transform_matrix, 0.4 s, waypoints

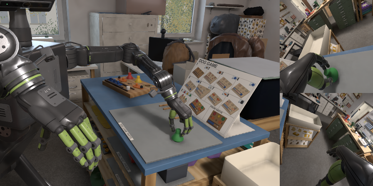R 376 -318 258, 0 0 -100, 100 0 0, 96, tips 15 -12 123, 21 106 124, 4 106 125, -13 107 122, -28 104 102. L 564 185 53, -1 0 -100, -93 37 1, 31, tips 15 -24 125, 24 -70 126, 6 -70 125, -10 -40 66, -21 -39 59. Base. Camera 594 -638 526, -22 91 -36, 97 25 4
right matrix: 0.000 1.000 -0.002 0.376 1.000 0.000 0.001 -0.318 0.001 -0.002 -1.000 0.258; gripper: 0.096; thumb: 0.015 -0.012 0.123; index: 0.021 0.106 0.124; middle: 0.004 0.106 0.125; ring: -0.013 0.107 0.122; little: -0.028 0.104 0.102
left matrix: -0.369 -0.929 -0.010 0.564 -0.929 0.369 -0.002 0.185 0.006 0.009 -1.000 0.053; gripper: 0.031; thumb: 0.015 -0.024 0.125; index: 0.024 -0.070 0.126; middle: 0.006 -0.070 0.125; ring: -0.010 -0.040 0.066; little: -0.021 -0.039 0.059
base: 0.000 0.000 0.000

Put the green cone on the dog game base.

right matrix: 0.001 1.000 -0.001 0.376 1.000 -0.001 0.001 -0.317 0.001 -0.001 -1.000 0.258
left matrix: -0.360 -0.933 -0.003 0.564 -0.933 0.360 -0.007 0.185 0.008 0.000 -1.000 0.054; gripper: 0.017; thumb: 0.015 -0.032 0.125; index: 0.024 -0.063 0.126; middle: 0.006 -0.064 0.125; ring: -0.010 -0.041 0.065; little: -0.021 -0.040 0.059
